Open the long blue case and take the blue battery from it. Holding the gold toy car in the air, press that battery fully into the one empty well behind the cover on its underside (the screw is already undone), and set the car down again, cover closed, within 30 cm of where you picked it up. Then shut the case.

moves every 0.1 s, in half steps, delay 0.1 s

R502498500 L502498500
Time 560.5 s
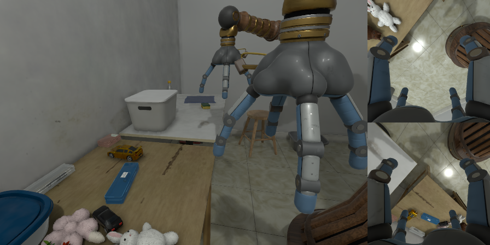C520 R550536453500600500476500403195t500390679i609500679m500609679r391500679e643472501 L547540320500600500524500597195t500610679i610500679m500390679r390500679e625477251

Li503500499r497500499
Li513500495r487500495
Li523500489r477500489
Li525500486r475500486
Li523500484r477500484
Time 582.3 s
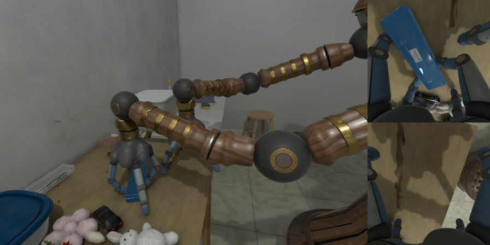C520 R509598415507600506565500424195t500363659i637500662m500637662r363500662e585534476 L463601378499600500591501541057t500538678i618499676m501461677r384500677e557552333

R498512502 L529500508500504498500
R498508500 L518500504498502498500
R500504500 L510500501m498510497
L506500501
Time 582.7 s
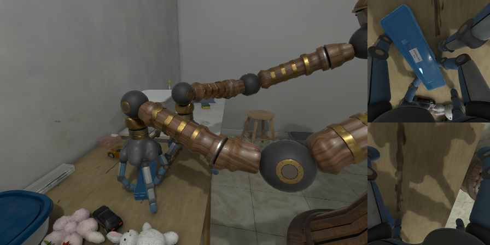C520 R507601415507600506564500424195t500363659i637500662m500637662r363500662e585535476 L468601380500600499592500538057t500538678i617499676m501462677r385500677e559555333

hold
hold
hold
Lt500482492i503501499m498524490r495500498
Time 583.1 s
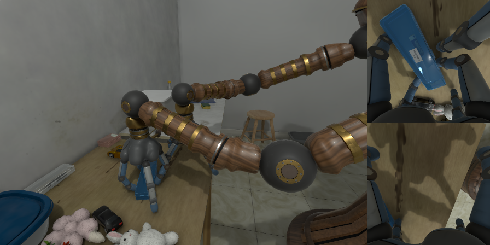C520 R508601415507600506564500424195t500363659i637500662m500637662r363500662e585535476 L468601380500600499592500538057t500538678i617499676m501462677r385500677e559555333

Lt500469484i504501498m498540477r494500497
L502500500t500462477i502501499m498549467r496500498
Li499501501r501500500
Lt500463477i497501501m497549467r503500502
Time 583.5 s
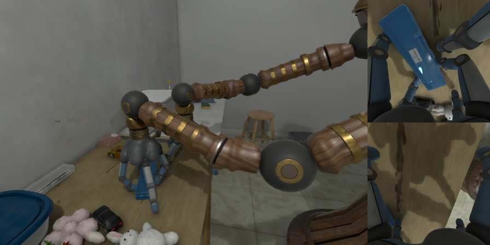C520 R508601415507600506564500424195t500363659i637500662m500637662r363500662e585535476 L468601380501600499592500538054t500536677i620498675m501463677r380500675e559555333

L502500500i496502502r503500502
L502502498r503500501
L502504498500500500500
L502508500
L502512498
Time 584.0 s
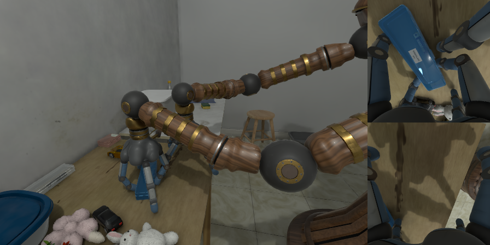C520 R508601415507600506564500424195t500363659i637500662m500637662r363500662e585535476 L468601380500600500592500538053t500536677i619498675m501463677r385500677e559555333

L502514498
L502516498
hold
L502516498t500464478m499549467r500500501
hold
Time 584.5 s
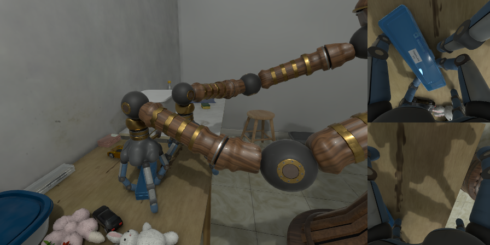C520 R508601415507600506564500424195t500363659i637500662m500637662r363500662e585535476 L468602380500600500592500538053t500536677i619498675m502463676r384500677e559555333

hold
R495504495
R487510492500502500500
R485510492
R486506496
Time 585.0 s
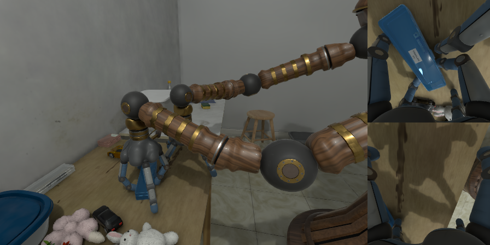C520 R505603414507600506564500423195t500363659i637500662m500637662r363500662e584535473 L468602380500600500592500538053t500536677i619498675m502463676r384500677e559555333

R488502498
R490500499
R494498499
R496496499r497499498
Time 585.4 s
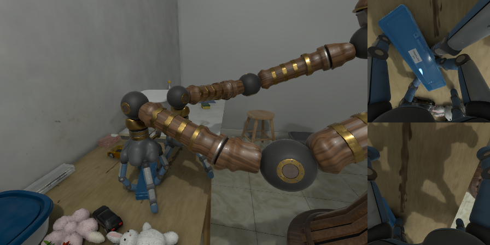C520 R503603414507600505564500423195t500363659i637500662m500637662r365501663e583534471 L468602380500600500592500538053t500536677i619498675m502463676r384500677e559555333

R496494499
R494490499r495498497
R494488499r494498496
R494486499r492498494
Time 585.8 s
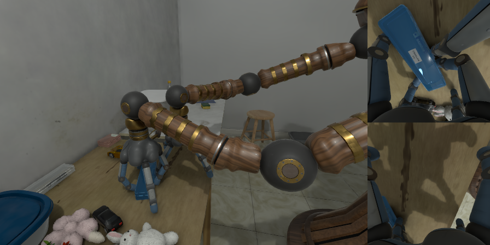C520 R502602413507600506565500424195t500363659i637500662m500637662r367501665e582533470 L468602380500600500592500539053t500536677i619498675m502463676r384500677e559555333

R494486499
R494486499r490497492
R494486499r488497491
R494484499r486496490
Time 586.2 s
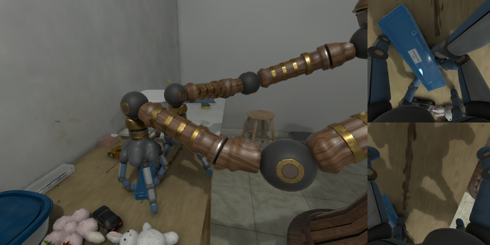C520 R502600413508599506565500424195t500364659i637500662m500637662r369502666e581532470 L468602380500600500592500539053t500536677i619497675m502463676r384500677e559555333

R494482499r485496489
R494480499r483496488
R496478499r482495487
R496484501r483495486
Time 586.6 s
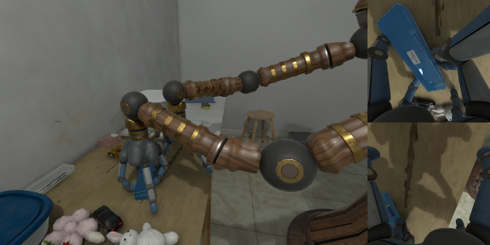C520 R501597413507600506565500424195t500364659i637500662m500637662r359500660e581531470 L468602380500600500592500539053t500536677i620495675m503463676r384500677e559554333

R496488499r490497491 L506516501
R498488500r494499494
R500490500
Rr495500494 Lm496549468
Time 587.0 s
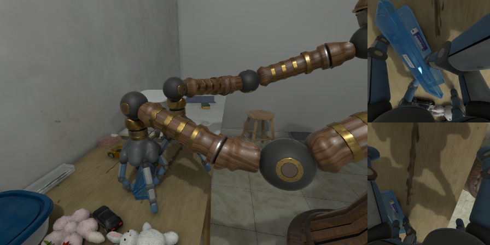C520 R501595413507600506564500423195t500363659i637500662m500637662r357497659e581530470 L468602380501600500592500540053t500536677i620494675m503463676r384500677e558554333

Rr495501495
Rr495501495
Rr494501494
Rr494501494
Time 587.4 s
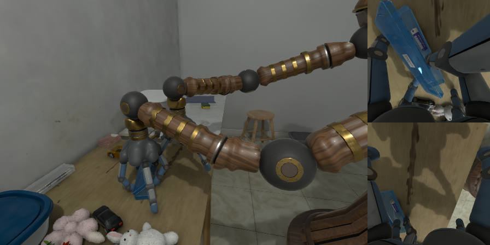C520 R501595413507600506564500423195t500363659i637500662m500637662r361499661e581530470 L468602380500600500592500539053t500536677i620494675m503463676r384500677e558554333

R500498500r494501494
R498498500
hold
hold
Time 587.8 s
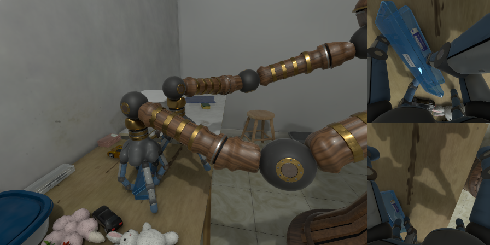C520 R500595413507600506564500423195t500363659i637500662m500637662r363500662e580530470 L468602380500600500592500539053t500536677i620494675m503463676r384500677e558554333

hold
L506512501t500480491i498503501m497528487
Rr491500492 L506508501t500501500i500500501m500501500
Rr490500492 L506504501i500501500m500500501
L506500501t500501500i500501500m500499500
L504494499t500501500i500501500m499499500
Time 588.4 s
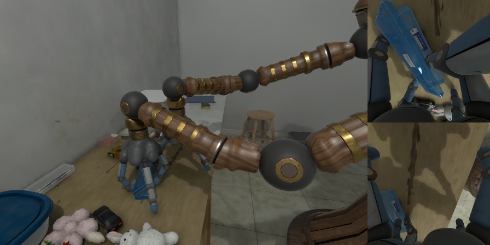C520 R500595413507600506564500423195t500363659i637500662m500637662r362500661e581530470 L468602380501600500592500539058t500538677i621494675m504461677r384500677e559555333

L504490499t500502499i499501500m499499499
R504498501r496500496 L502488500t500509500i507503496m498492500r487500493
Rr500500499 L502488500t500511501i514505491m497489501r483500491
Rr501500500 Li520505487r477500486
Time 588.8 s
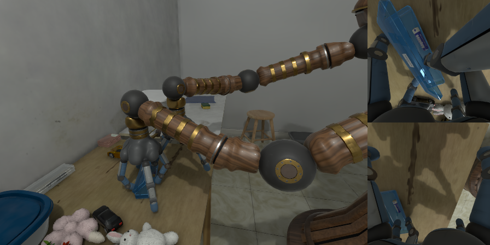C520 R500595413507600506564500423195t500363659i637500662m500637662r361500661e581530470 L468600380501600499592500538067t500544677i624496673m502457677r379500675e558554333

Rr500499500 Lt500504501i518503488m498496501r484500489
Rr499500499 Lt500500501i512501491m499499501r488500491
L502498500r492500493
Li503500498r494500495
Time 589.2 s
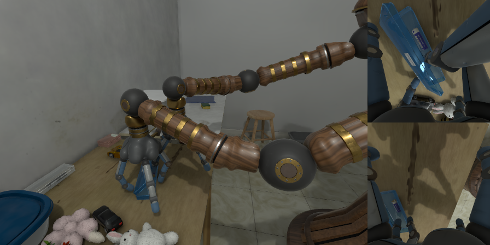C520 R500595413507600506564500423195t500363659i637500662m500637662r363500662e581530470 L468600380501600499592500538080t500550679i644499660m500450678r358500662e558554333

L502496498
L503488494r496500497
L504476484r498500498
L504458470i502501498
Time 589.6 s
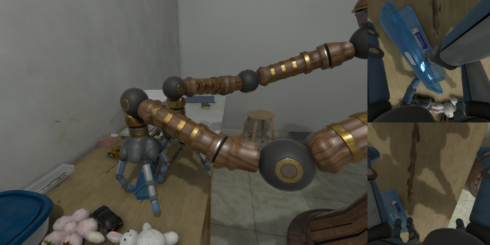C520 R500595413507600506564500423195t500363659i637500662m500637662r363500662e581530470 L468598379500600499592500538080t500549679i644499659m500450679r355500658e558554332

R500498500 L505446458e489490472
R498496500 L505446458r498500498e484482456
R498494502e493488493 L505454458r497500497e477470432
R496494501 L507456459e474460420
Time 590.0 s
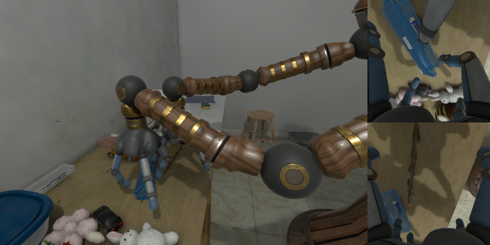C520 R500595413507600505564500423195t500363659i637500662m500637662r363500662e580529470 L469587370500600500592500538080t500549679i644500659m500450679r356500660e555552322

R491492505 L511452445e476454406
R485488504 L518450428e484454391
R481486504 L520458426e491460402
R480488501 L517472444e497470433
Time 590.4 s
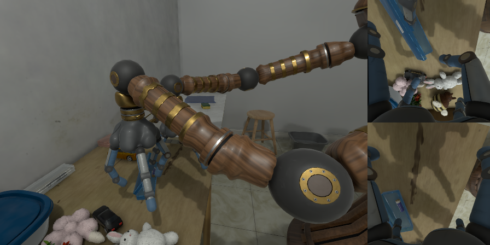C520 R497593414507600505564500423195t500363659i637500662m500637662r363500662e579526468 L472577357499600499592501538080t500549679i644500659m500450679r356500660e552544299

R476490501 L510484471e498480467
R476492501 L503492490
R476496499 L502496500
R476496499
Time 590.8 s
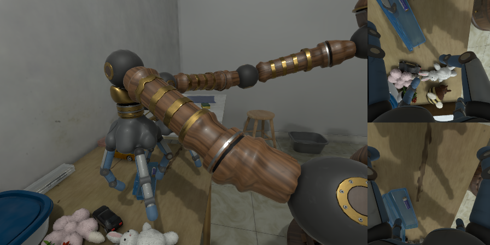C520 R491591414507600505564500423195t500363659i637500662m500637662r363500662e576523463 L473575351500600499592500538080t500549679i644500659m500450679r356500660e552541295

R476498499
R476500499
R476502497
R480498499
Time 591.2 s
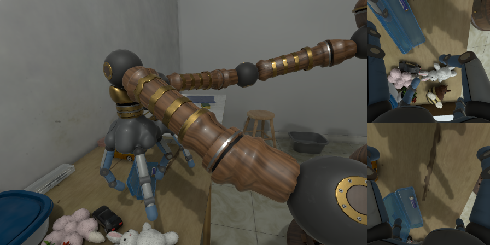C520 R485591413507600505564499423195t500363659i637500662m500637662r363500662e573520456 L473575351501600500592500538080t500549679i644500659m500450679r356500660e552541295

R486480500
R494456501
R500450500
R502458500
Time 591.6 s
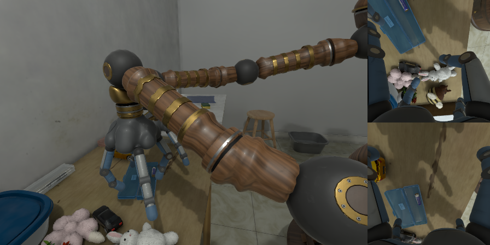C520 R482586413507600506564500423195t500363659i637500662m500637662r363500662e572516454 L473575351501600500592500538080t500549679i644500659m500450679r356500660e552541295

R502474500
R502488502
hold
hold
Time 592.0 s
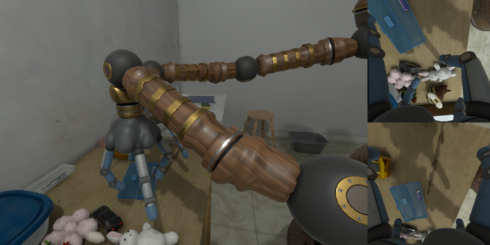C520 R482581413507600506564500423195t500363659i637500662m500637662r363500662e572514454 L473575351501600500592500538080t500549679i644500659m500450679r356500660e552541295

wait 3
R506498501 L502498502
hold
L502496502
hold
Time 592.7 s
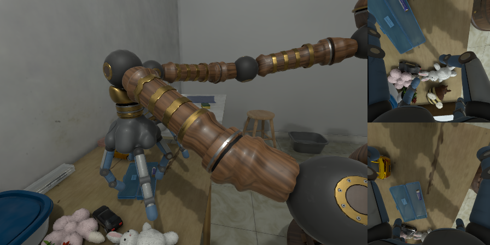C520 R482581413507600506564500423195t500363659i637500662m500637662r363500662e572515455 L473575351501600500592500538080t500549679i644500659m500450679r356500660e552541295

hold
R496492514t500503504i496500502m500496502r504500502 Lt500496500i502500498m500503500r498500498
R486482528501500504500t500509509i490500506m500490506r510500506 Lt500494500m500504500
R471468551502504514500t500511510i487500508m500487508r513500508 Lt500495500m500504500
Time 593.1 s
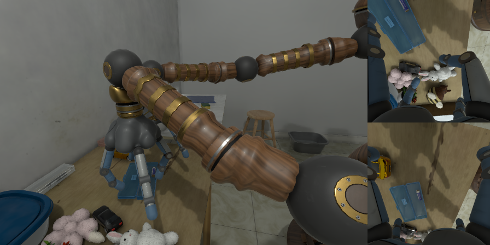C520 R481580415506600506564500423195t500365660i635500663m500635663r365500663e572513455 L473574351501600500592500538077t500547679i644500659m500451679r357500660e552541295

R459458567505508525500t500511509i488500508m500488508r512500508e506482545 L502498502500502500500t500499500m500501500r497500497
R449456580507512537500t500511508i491500506m500491506r510500506e514486566 L503498510500510500500t500496499i501500499m500506499r498500498e492486497
R441460579508514547500t500510507i489500507m500489507r511500507 L501500520500522500500t500499500i503500498m500502500r496500497e487468492
R434474572507514553500t500510506i486500508m500486508r513500508 L499502536500542500500t500497499i502500498m500504499r497500497e481448489
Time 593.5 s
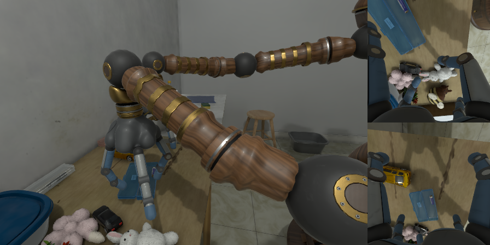C520 R470572430485598511556518419195t500379672i622500672m500622672r379500672e576511470 L473575353501600500594500533068t500543679i643500660m500456678r358500661e551538293

R423492563505514553500t500510505i487500506m500487506r511500506 L500504548502558500500t500502500i503500497m500500501r496500496e475434493
R418508554503514551500t500508504i488500504m500488504r512500504 L501506555502566500500r498500498e473432503
R420514544502510545500t500507502i489500501m500489501r512500501 L500508559502570500500e477448521
R440510530502506533500t500506501i488500501m500488501r512500501 L498506560502572500500
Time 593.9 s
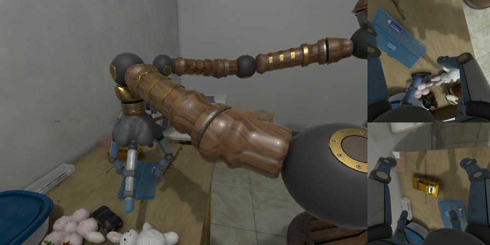C520 R451571444452586518537539415195t500390678i607500679m500607679r393500679e579516478 L473576364500600499599500488068t500544679i646500658m500456679r354500658e546525293

R463508519502504518500t500506500i488500500m500488500r511500500 L500506561502572500500
R483502510501502510500t500506500i488500500m500488500r511500500 L502510561502570500500
Rt500509500i489500500m500489500r511500500 L500514559500570500500e489486551
Rt500510500i488500500m500488500r511500500 L498518558500570502500e489484551
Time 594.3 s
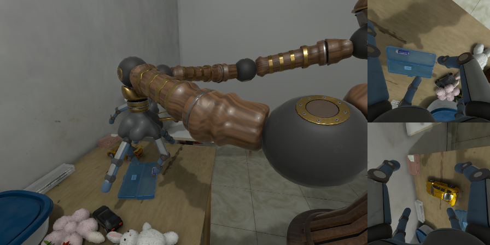C520 R443572448442579520529543415174t500398679i592500679m500592679r407500679e580518477 L472579377501600500578499438068t500544679i646500657m500456679r354500657e543522303

R504500499t500510500i495500500m500495500r510500500 L500520559502572502500e491490551
Rt500509500i495500500m500495500r504500500 L501520557502570500500e495494554
Rt500509500i496500500m500496500r504500500 L499520554500566502500e497494556
Rt500509500 L499520554500554502500e498494558
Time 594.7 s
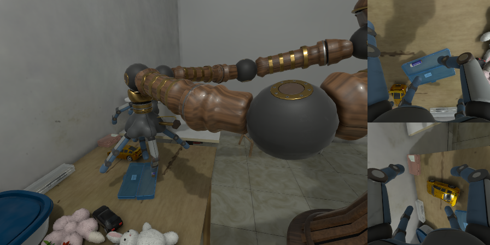C520 R443572448442579520529544415151t500412679i583500679m500583679r417500679e580518477 L472585391500600500528500404068t500544679i646500657m500456679r354500657e542519314

Rt500502500i492500500m500492500r509500500 L502518549502538500500
Rt500516500i471500498m500471498r530500498 L501512536502520500500
Rt500501500i501500500m500501500r499500500 L501506522500508502500
Rt500501500i507500500m500507500r493500500 L503502510
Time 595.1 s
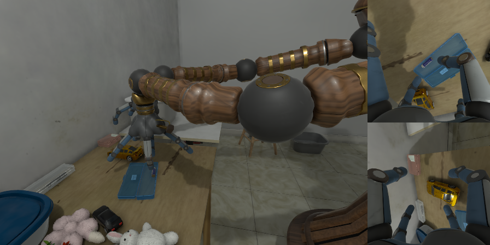C520 R443572448442579520529544415125t500423679i567500679m500567679r433500679e580518477 L471588399501600500510500400068t500544679i646500657m500456679r354500657e542519322

hold
hold
hold
hold
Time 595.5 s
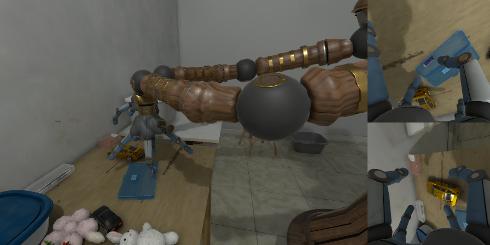C520 R443572448442579520529543415142t500419679i581500679m500581679r420500679e580518477 L471588400500600500509500400068t500544679i646500657m500456679r354500657e542519322

Rr499500500
L502498498
R500496498
hold
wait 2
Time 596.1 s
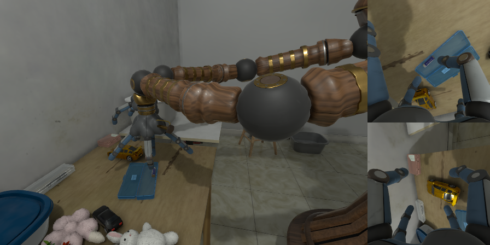C520 R443572448442579520529543415142t500419679i581500679m500581679r420500679e580518477 L471588400500600500509500400068t500544679i646500657m500456679r354500657e542519322

L502508500m500502499
L504520501t500496499i498500502m500507498r502500502
L504534501500502500500t500498500i500499500m500502500r500500501
L504542501t500498499i499500501m500504499
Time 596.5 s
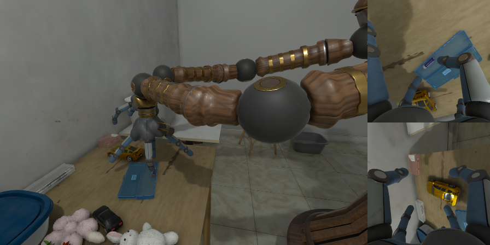C520 R443572448442579520529543415142t500419679i581500679m500581679r420500679e580518477 L472593400500600500509500400062t500542678i645500658m500460678r355500658e542521323

L504540501502502500500t500494498i495500504m500509497r504500503
L502530500t500500501i501500499m500498501r500500499
L502518498m500496501r497500497
L504510499r497500497
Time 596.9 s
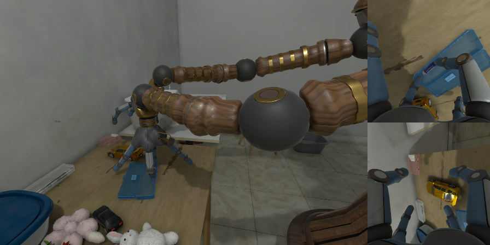C520 R443572448442579520529543415142t500419679i581500679m500581679r420500679e580518477 L472600400500600500508500400060t500541679i645500659m500461678r360500662e544525323

L502504498
Lr497500497
Lr497500497
Lr497500497
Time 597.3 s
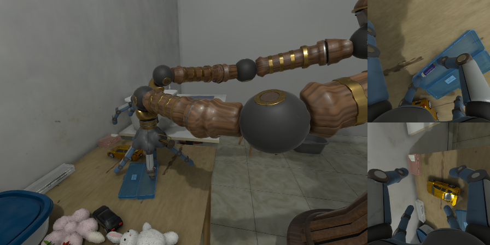C520 R443572448442579520529543415142t500419679i581500679m500581679r420500679e580518477 L472601400500600501508501400063t500542679i646500657m500459678r361500664e544526323

Lt500497500m500502501r493500494
Lt500491500m500507501
Lt500487499m500511500
Lt500497499m500502499
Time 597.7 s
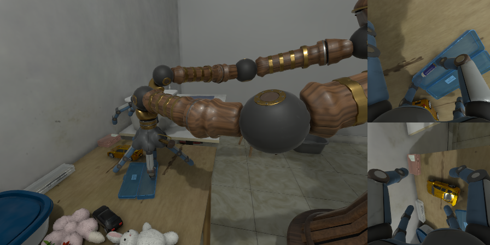C520 R443572448442579520529543415142t500419679i581500679m500581679r420500679e580518477 L472601400500600501508501400050t500534679i646500657m500464679r356500659e544526323

Lt500495498i498500502m500509497r500500499
Lt500492496i493500506m500514494r504500503
Lt500487495m500519492r508500507
Li492500506r508500506
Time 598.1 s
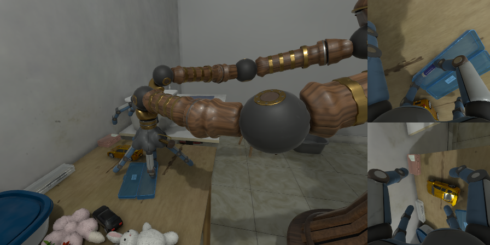C520 R443572448442579520529543415142t500419679i581500679m500581679r420500679e580518477 L472601400500600500508500400044t500531678i640500662m500468678r363500665e544526323

Li492500506m500516493r506500505
Li492500506r506500504
Li492500505r507500504
L502496500i492500505
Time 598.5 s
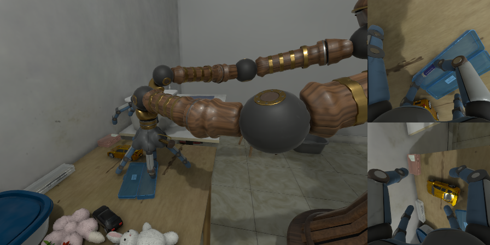C520 R443572448442579520529543415142t500419679i581500679m500581679r420500679e580518477 L472601400500600500508500400044t500531678i632500668m500468678r370500670e544526323

L502488500i492500505r506500504
L502476498i492500505r507500504
R501500496 L503456494i491500505e492476499
R495504489 L504436488r503500501e489466492
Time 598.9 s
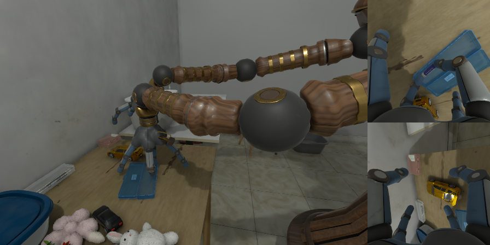C520 R442572447442579520529543415142t500419679i581500679m500581679r420500679e579518476 L472594399500600500508500400044t500531678i621500675m500468678r378500675e543523322

R489508478 L507414477i495500502r502500501
R484512472 L509400463500502500500i496500502r503500501
R480516467 L518398452502508500500
R478518469 L535406448502512502500e499472429
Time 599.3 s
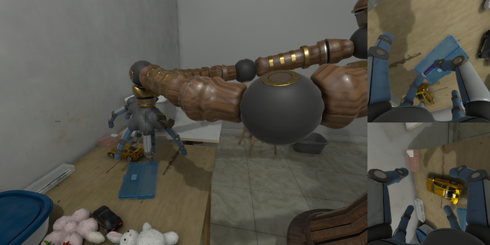C520 R439575442442579520530543415142t500419679i581500679m500581679r420500679e576518468 L474576392499600501505501400044t500531678i617500677m500468678r381500676e541516311

R482518471 L560424445503516504500i498500500r503500501e505484414
R489516478 L582440444503518504500
R494512485500498502500 L594450442505520505500e523506400
R497508492 L603456441504520503500e526482396
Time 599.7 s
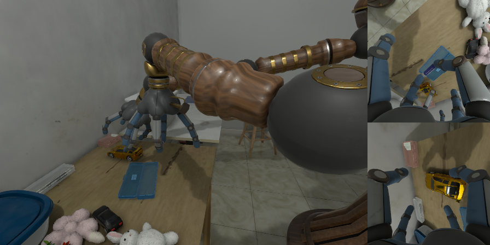C520 R435579437442579520530543415142t500419679i581500679m500581679r420500679e574518460 L489561380493600505492504400044t500531678i615500677m500468678r384500677e544515288

R500504498 L606458441504520503500e530468397
R504500501500500500500 L608458442503522504500e536458398
L609458440503522504500e540470406
L609458440504522503500e545490415
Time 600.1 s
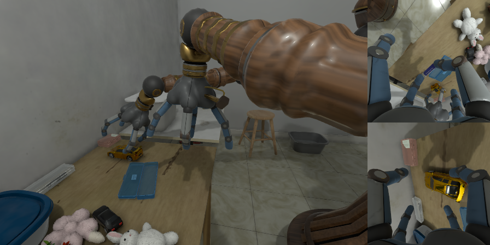C520 R435580436442579520530544415142t500419679i581500679m500581679r420500679e574518459 L512552366488599509476506403044t500531678i615500677m500468678r384500677e553507264

L604460443504520503500e546500425
L596462448501518504500e546464425
L574472461500514502500e536452444
L549480476500510500500e525472465
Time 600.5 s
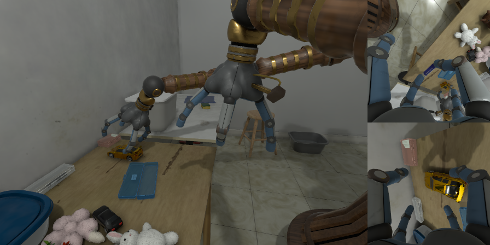C520 R435580436442579520530544415142t500419679i581500679m500581679r420500679e574518459 L532545355485598512464506407044t500531678i615500677m500468678r384500677e563500247

L524490489e512496483
R502498500 L508496499
hold
hold
